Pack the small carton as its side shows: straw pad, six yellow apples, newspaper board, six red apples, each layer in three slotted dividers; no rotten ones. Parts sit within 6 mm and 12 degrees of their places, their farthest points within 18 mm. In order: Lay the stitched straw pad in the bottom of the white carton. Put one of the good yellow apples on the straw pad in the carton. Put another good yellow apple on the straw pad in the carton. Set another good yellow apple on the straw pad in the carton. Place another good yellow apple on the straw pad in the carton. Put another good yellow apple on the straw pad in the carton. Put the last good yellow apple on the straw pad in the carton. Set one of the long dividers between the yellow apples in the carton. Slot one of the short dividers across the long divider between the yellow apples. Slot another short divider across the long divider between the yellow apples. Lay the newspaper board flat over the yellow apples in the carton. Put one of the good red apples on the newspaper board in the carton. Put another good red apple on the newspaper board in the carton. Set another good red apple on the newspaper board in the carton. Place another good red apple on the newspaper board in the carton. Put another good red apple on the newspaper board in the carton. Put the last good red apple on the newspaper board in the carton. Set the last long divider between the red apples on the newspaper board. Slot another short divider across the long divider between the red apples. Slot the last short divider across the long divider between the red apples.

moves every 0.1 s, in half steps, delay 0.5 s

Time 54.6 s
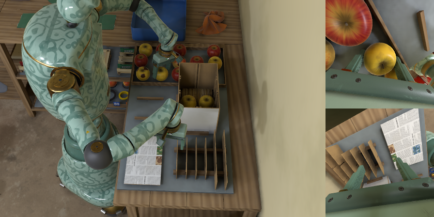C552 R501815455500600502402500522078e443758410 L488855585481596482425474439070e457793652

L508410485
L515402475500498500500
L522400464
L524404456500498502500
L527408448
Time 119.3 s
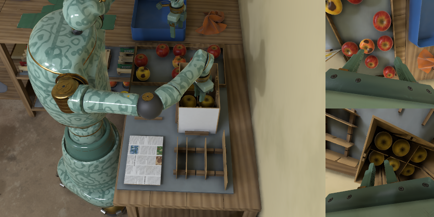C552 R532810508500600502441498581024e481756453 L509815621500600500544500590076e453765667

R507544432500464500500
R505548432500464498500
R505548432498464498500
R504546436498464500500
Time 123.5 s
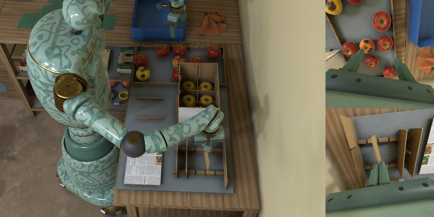C552 R537824460500600501401501484002e470772431 L509815621500600500544500590076e453765667

R497440546500464500500
R497444550500464500500
R496448556500464500500
R498454560500464500500
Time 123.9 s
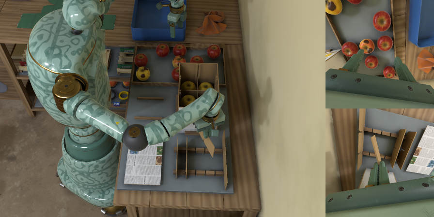C552 R536809467500600501409501458002e473765435 L509815621500600500544500590076e453765667

R498460564500464500500
R497468568502464500500
R499476572502464500500
R499486574500464498500
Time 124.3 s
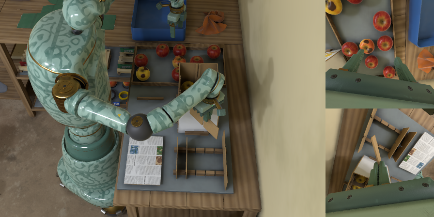C552 R536796478500600501425501434002e476759441 L509815621500600500544500590076e454765667

R496498576500464498500
R497510574500464500500
R497518572500464500500
R497524570500466498500
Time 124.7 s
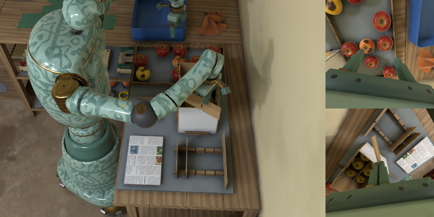C552 R535788492500600502446501416002e480755452 L509815621500600500544500590076e454765667

R498528560500468498500
R497524546502474500500
R497516530502484500500
R498508516500492498500
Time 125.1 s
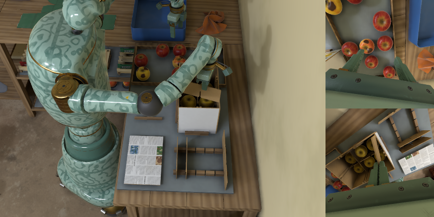C552 R535789509500600501472501404002e484757464 L509815621500600500544500590076e454765667

hold
hold
hold
hold
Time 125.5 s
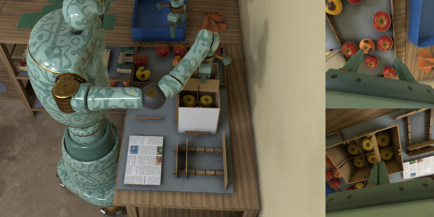C552 R535794521499600501493501400002e485761472 L509815621500600500544500590076e454765667

hold
R498500500 L498500500
Re498496502 Le498494498
R500502500e494492503 L500502500e498486498
R498500500e491490505 Le498480496
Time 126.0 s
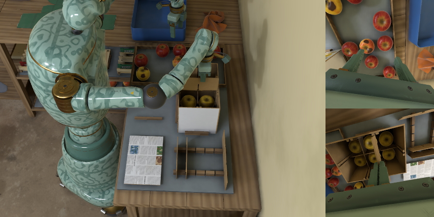C552 R535795522500600501496501400002e486762472 L509815621500600500544500590076e453765667

Re491492505 Le496478496
Re489490505 Le496476496
Re489488505 Le496476496
Re491486505 L500498500e496476496
Re491488505 L498498500e498478496
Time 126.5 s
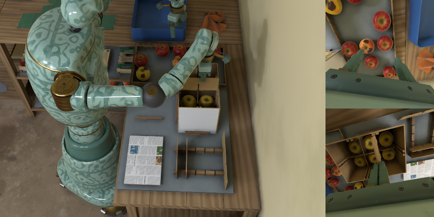C552 R535795522500600501496501400002e484760473 L509816621500600500544500590076e453763666

R498498500e491488505 Le498482496
Re494490503
L498496498
hold
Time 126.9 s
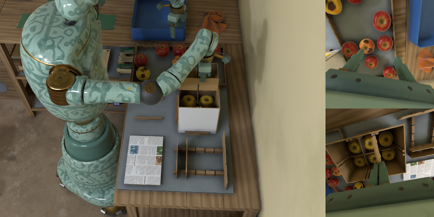C552 R535795522500600501496501400002e482757474 L509816621500600500544500590076e452757665

L500498500
hold
R498496500
hold
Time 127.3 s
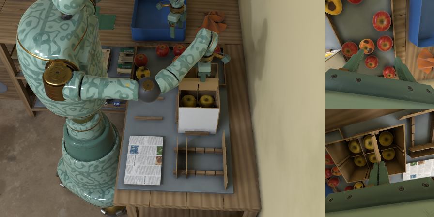C552 R534795522500600501496501400002e481755475 L509816621500600500544500590076e452754664

hold
R502502500
R506504501500500502500
R508506501
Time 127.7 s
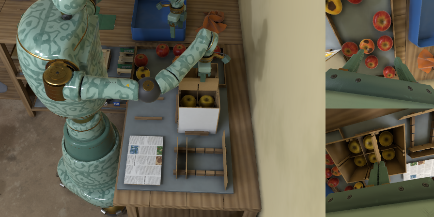C552 R535795522500600501496501400002e481755475 L509816621500600500544500590076e452754665

R506508501
R500508500
R498508498
R498510498
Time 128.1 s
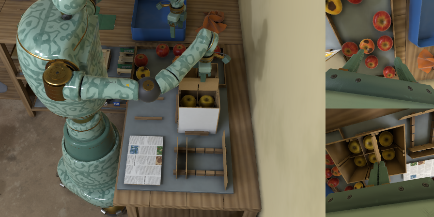C552 R535796522500600501496501400002e481755476 L509815621500600500544500590076e452754665

R498510500
R500510502
R500510502
R498510500
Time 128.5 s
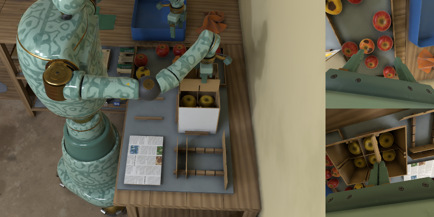C552 R536798522499600501496501400002e481756477 L509815621500600500544500590076e452754665

R498508500
hold
hold
R498510500
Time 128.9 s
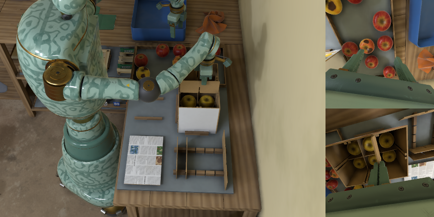C552 R536800523499600501495501400002e481758477 L509815621500600500544500590076e452754665

R498526500
R498546500
R500562500
R500568500
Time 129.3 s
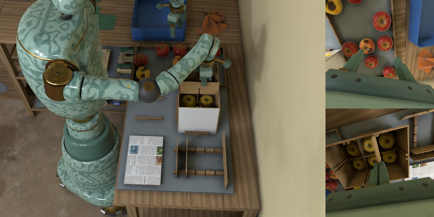C552 R536802523500600501495501400002e480759477 L509815621500600500544500590076e452754665

R498570500
R498570500
R498570500498500500500
R498570502
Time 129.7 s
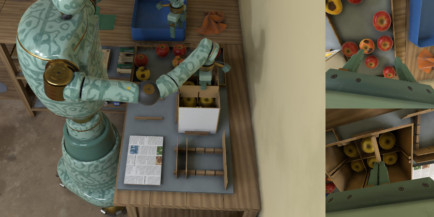C552 R536811523499600501495501400002e480764477 L509815621500600500544500590076e452754665

R498570502
R498558500
R498544500
R498530502
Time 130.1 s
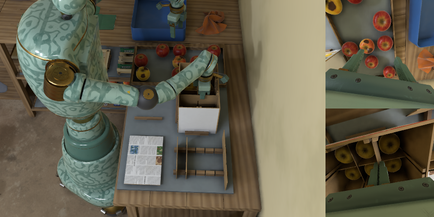C552 R536826523499600501495501400002e478772480 L509815621500600500544500590076e452754665

R498520502
R498516500
hold
hold
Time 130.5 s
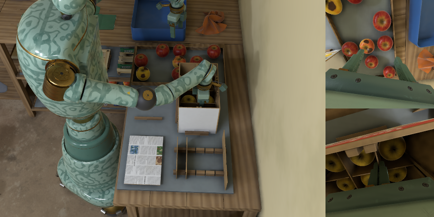C552 R536839523499600500495500400002e476777483 L509815621500600500544500590076e452754665

hold
R498516500500498500500
hold
R498512500
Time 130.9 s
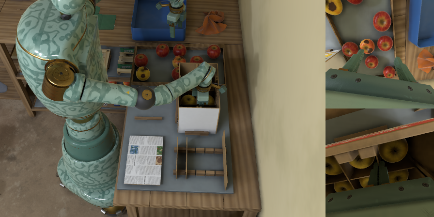C552 R536840523500600500495500400002e476777483 L509815621500600500544500590076e452754664

R500506500
R500500500500500500511
hold
hold
hold
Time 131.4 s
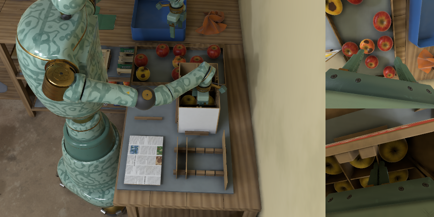C552 R536840523500600500495500400002e476777483 L509815621500600500544500590076e452754664

R498492500
R498482500
R500466500500500498521
R500450500500504496500e504480476
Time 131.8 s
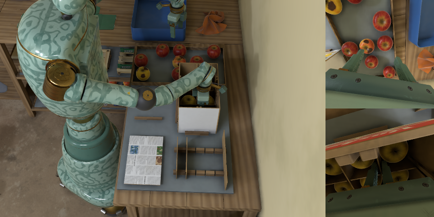C552 R536840523500600500495500400013e476777483 L509815621500600500544500590076e452754665

R498436496501512490500e506476460
R491422487502520484500
R482418478502526478500
R473420465502528476500
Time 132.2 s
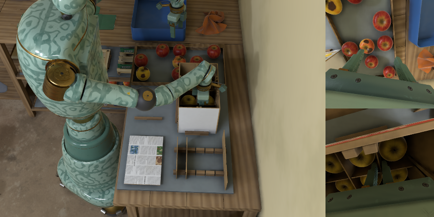C552 R536836523500600500496500400013e476776481 L509815621500600500544500590076e452754665

R465432450504528476500
R460444436504528476500
R461462426506528477500
R464480416508526477500
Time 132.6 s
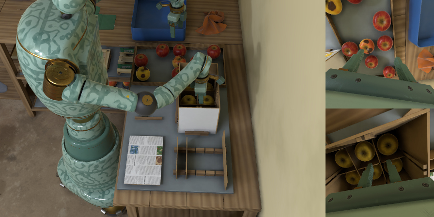C552 R534820520513599500482503402034e477772468 L509815621500600500544500590076e452754664

R471494411510526477500
R479506405510526477500
R485516404510526477500
R491522409513526475500
